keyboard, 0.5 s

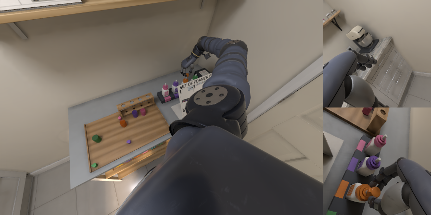R 195 525 675, 17 98 4, -96 18 -24, 15, tips 14 30 124, 24 60 126, 6 61 125, -10 43 56, -22 42 50. L -553 317 -188, -33 94 10, 90 34 -26, 96, tips 15 12 123, 21 -106 124, 4 -106 125, -13 -107 122, -28 -104 102. Base. Head -54 55. Camera 708, 0 82 57, 100 0 0

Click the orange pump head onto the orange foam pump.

R> a1 f7 s1 k1 j3 x14 index 0 1 -1
